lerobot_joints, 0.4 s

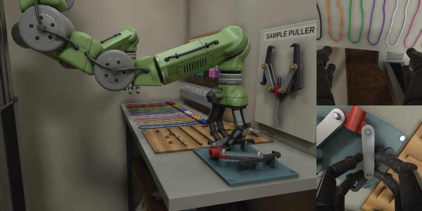R joints 10 4 42 62 127 139 3, 533 -274 47, 0 1 -100, -40 92 1, 18, tips 18 -18 146, 18 16 147, -18 16 146, -18 -17 147. L joints 27 -35 85 64 64 -153 127, 393 355 119, 0 0 -100, 0 -100 0, 126, tips 18 74 147, 18 -74 147, -18 -74 147, -18 74 147. Torso joints 777. Base. Camera 153 -828 259, 30 94 -18, 95 -31 -1
{"right_j1.pos": 9.9, "right_j2.pos": 3.9, "right_j3.pos": 42.4, "right_j4.pos": 62.0, "right_j5.pos": 127.2, "right_j6.pos": 139.0, "right_j7.pos": 3.5, "right_grip.pos": 14, "right_thumb_x.pos": 18.2, "right_thumb_y.pos": -17.6, "right_thumb_z.pos": 146.4, "right_index_x.pos": 18.4, "right_index_y.pos": 16.4, "right_index_z.pos": 146.8, "right_middle_x.pos": -18.4, "right_middle_y.pos": 15.6, "right_middle_z.pos": 145.9, "right_ring_x.pos": -18.4, "right_ring_y.pos": -17.2, "right_ring_z.pos": 146.8, "left_j1.pos": 26.8, "left_j2.pos": -34.8, "left_j3.pos": 84.9, "left_j4.pos": 64.4, "left_j5.pos": 63.9, "left_j6.pos": -152.5, "left_j7.pos": 127.1, "left_grip.pos": 100, "left_thumb_x.pos": 18.4, "left_thumb_y.pos": 74.0, "left_thumb_z.pos": 146.6, "left_index_x.pos": 18.4, "left_index_y.pos": -74.1, "left_index_z.pos": 146.5, "left_middle_x.pos": -18.4, "left_middle_y.pos": -74.1, "left_middle_z.pos": 146.5, "left_ring_x.pos": -18.4, "left_ring_y.pos": 74.1, "left_ring_z.pos": 146.5, "t1.pos": 777.1, "forward.pos": 0.0, "left.pos": 0.0, "turn_left.pos": 0.0}

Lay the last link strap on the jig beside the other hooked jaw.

{"right_j1.pos": 8.9, "right_j2.pos": 4.7, "right_j3.pos": 44.7, "right_j4.pos": 60.1, "right_j5.pos": 125.2, "right_j6.pos": 141.6, "right_j7.pos": -0.3, "right_grip.pos": 24, "right_thumb_x.pos": 18.2, "right_thumb_y.pos": -24.9, "right_thumb_z.pos": 146.4, "right_index_x.pos": 18.4, "right_index_y.pos": 24.0, "right_index_z.pos": 146.7, "right_middle_x.pos": -18.4, "right_middle_y.pos": 25.0, "right_middle_z.pos": 146.6, "right_ring_x.pos": -18.4, "right_ring_y.pos": -25.1, "right_ring_z.pos": 146.8, "left_j1.pos": 26.8, "left_j2.pos": -34.7, "left_j3.pos": 84.9, "left_j4.pos": 64.4, "left_j5.pos": 63.9, "left_j6.pos": -152.5, "left_j7.pos": 127.1, "left_grip.pos": 100, "left_thumb_x.pos": 18.4, "left_thumb_y.pos": 74.0, "left_thumb_z.pos": 146.6, "left_index_x.pos": 18.4, "left_index_y.pos": -74.1, "left_index_z.pos": 146.5, "left_middle_x.pos": -18.4, "left_middle_y.pos": -74.1, "left_middle_z.pos": 146.5, "left_ring_x.pos": -18.4, "left_ring_y.pos": 74.1, "left_ring_z.pos": 146.5, "t1.pos": 777.1, "forward.pos": 0.0, "left.pos": 0.0, "turn_left.pos": 0.0}
